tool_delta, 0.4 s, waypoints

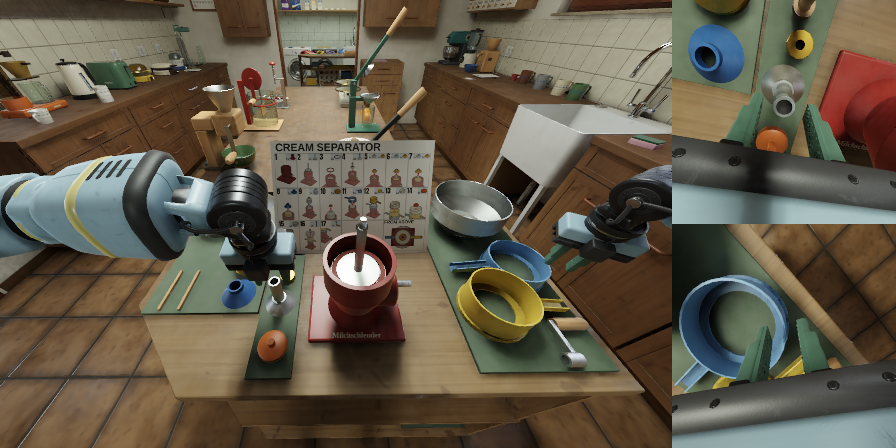R 502 397 315, 10 98 15, 86 -1 -50, 28. L -127 383 262, -1 99 13, 100 1 1, 44. Base. Head 0 42. Camera 1288, 0 67 74, 100 0 0

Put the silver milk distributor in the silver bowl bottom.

L497500521 B500500500
